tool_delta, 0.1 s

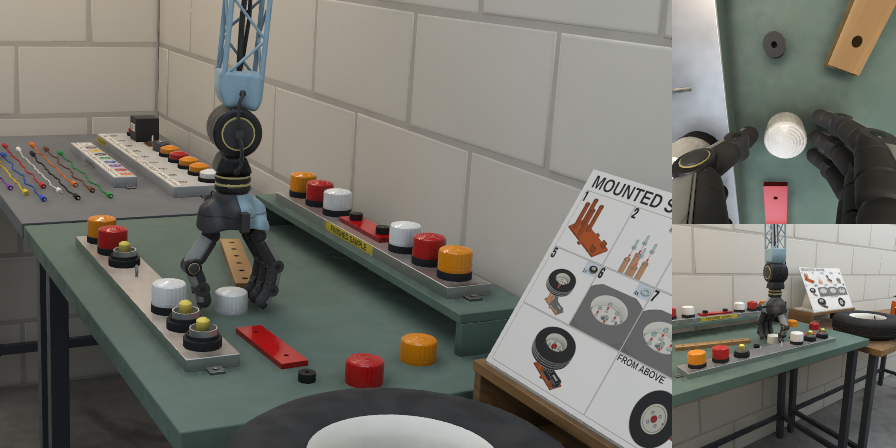R -152 567 1784, 0 100 -1, 90 0 44, 69, tips 0 -47 175, 30 45 178, 0 45 178, -30 45 178. Camera 1448, 1 24 97, 100 -5 0

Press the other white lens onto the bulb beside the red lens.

R499499500500500501486t500509500i500491500m500491500r500491500
